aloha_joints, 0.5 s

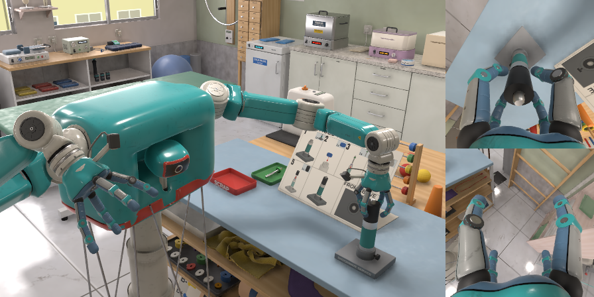R joints 8 81 37 143 -91 85 -27, 351 -353 446, 74 20 -64, -2 -95 -31, 126, tips 0 -73 123, 72 0 123, 0 72 123, -72 0 123. L joints 60 57 -51 72 -102 92 -166, 545 395 185, 0 0 -100, -99 17 -1, 53, tips 0 33 123, 33 0 124, 0 -33 123, -33 0 123. Torso joints 553. Base. Camera 906 -789 869, -56 73 -39, 79 61 0
[1.041, 0.987, -0.890, 1.252, -1.781, 1.600, -2.896, 0.42, 0.000, 0.033, 0.123, 0.033, 0.000, 0.124, 0.000, -0.033, 0.123, -0.033, 0.000, 0.123, 0.141, 1.418, 0.647, 2.492, -1.594, 1.484, -0.475, 1.00, 0.000, -0.073, 0.123, 0.072, 0.000, 0.123, 0.000, 0.072, 0.123, -0.072, 0.000, 0.123, 0.553, 0.000, 0.000, 0.000]

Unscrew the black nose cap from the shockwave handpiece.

[1.041, 0.987, -0.890, 1.252, -1.781, 1.601, -2.896, 0.30, 0.000, 0.024, 0.123, 0.023, 0.000, 0.124, 0.000, -0.025, 0.123, -0.025, 0.000, 0.123, 0.141, 1.418, 0.647, 2.492, -1.594, 1.484, -0.474, 1.00, 0.000, -0.073, 0.123, 0.072, 0.000, 0.123, 0.000, 0.072, 0.123, -0.072, 0.000, 0.123, 0.553, 0.000, 0.000, 0.000]
